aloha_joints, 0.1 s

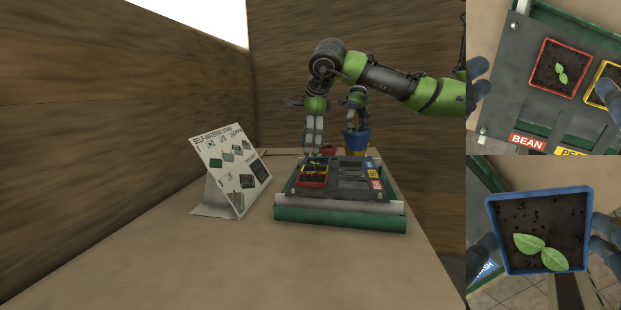R joints 7 -6 123 36 -98 125, 435 -205 180, -1 -1 -100, -51 -86 2, 80, tips 0 -49 146, 12 48 147, -12 48 146. L joints 7 13 104 38 -98 107, 577 218 202, 17 5 -98, 27 -96 0, 97, tips 0 58 146, 12 -57 146, -12 -57 147. Torso joints 736. Base. Camera 484 957 356, 40 -89 -22, -92 -39 -9
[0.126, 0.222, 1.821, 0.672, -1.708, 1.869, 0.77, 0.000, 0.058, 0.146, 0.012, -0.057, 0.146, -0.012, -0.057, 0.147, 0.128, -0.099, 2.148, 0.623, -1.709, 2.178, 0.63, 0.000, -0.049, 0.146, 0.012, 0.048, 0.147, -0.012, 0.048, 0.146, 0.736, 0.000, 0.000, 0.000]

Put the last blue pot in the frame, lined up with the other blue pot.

[0.126, 0.222, 1.822, 0.673, -1.709, 1.869, 0.77, 0.000, 0.057, 0.146, 0.012, -0.057, 0.147, -0.012, -0.057, 0.147, -0.060, -0.008, 2.115, 0.655, -1.790, 2.181, 0.51, 0.000, -0.037, 0.146, 0.012, 0.039, 0.147, -0.012, 0.037, 0.146, 0.736, 0.000, 0.000, 0.000]
